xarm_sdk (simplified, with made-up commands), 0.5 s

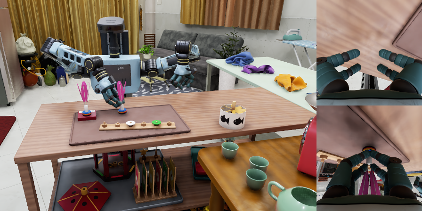R 551 35 898, 37 49 -79, -79 61 1, 0, tips 19 -5 130, 19 8 130, -19 10 132, -19 -10 132. L 432 364 918, 0 0 -100, 54 -84 1, 34, tips 19 25 109, 19 -25 109, -19 -25 110, -19 25 109. Base. Camera 1669 94 1332, -92 11 -37, 11 99 0
right.set_servo_cartesian([551.0, 34.8, 898.2, 179.3, 38.2, -128.2])
right.set_gripper_position(0)
right.move_thumb(18.6, -4.8, 130.3)
right.move_index(18.6, 8.3, 130.4)
right.move_middle(-18.6, 10.0, 131.6)
right.move_ring(-18.6, -10.4, 131.7)
left.set_servo_cartesian([431.7, 363.8, 918.5, 179.7, 0.0, 32.5])
left.set_gripper_position(259)
left.move_thumb(18.6, 25.2, 109.4)
left.move_index(18.6, -25.1, 109.3)
left.move_middle(-18.6, -25.5, 109.7)
left.move_ring(-18.6, 25.0, 109.2)
base.move(0.0, 0.0, 0.0)

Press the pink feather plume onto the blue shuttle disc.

right.set_servo_cartesian([550.9, 35.2, 893.8, 179.3, 38.2, -128.2])
right.move_thumb(18.6, -2.2, 129.2)
right.move_index(18.6, 5.0, 128.8)
right.move_middle(-18.6, 2.2, 129.4)
right.move_ring(-18.6, -2.4, 128.8)
left.set_servo_cartesian([432.1, 363.8, 917.9, 179.7, 0.0, 32.6])
left.move_thumb(18.6, 26.4, 109.5)
left.move_index(18.6, -25.5, 109.2)
left.move_middle(-18.6, -26.1, 109.7)
left.move_ring(-18.6, 25.6, 109.1)
base.move(0.0, 0.1, 0.0)
